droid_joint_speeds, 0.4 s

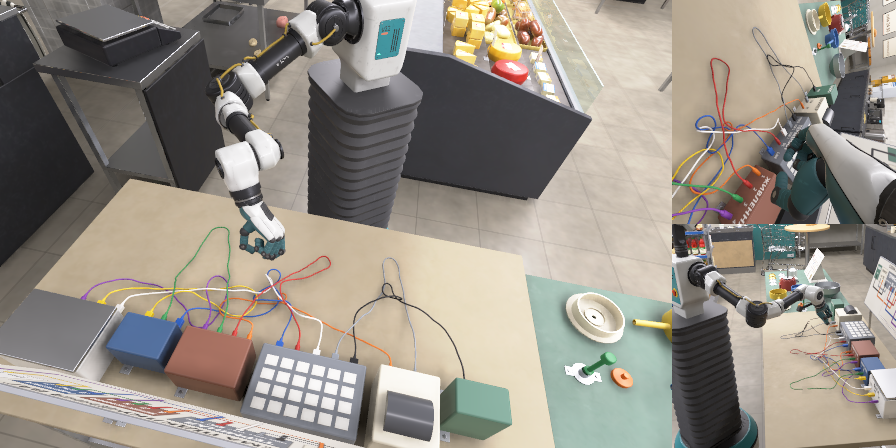R joints 8 66 92 69 -65 -61, 461 -579 223, 23 -49 -84, 62 74 -26, 8, tips 18 31 106, 18 63 108, 7 44 74, -10 40 66, -21 39 60. Torso joints 427. Base. Camera 952 -692 910, -55 36 -75, 47 88 7

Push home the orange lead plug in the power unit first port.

done
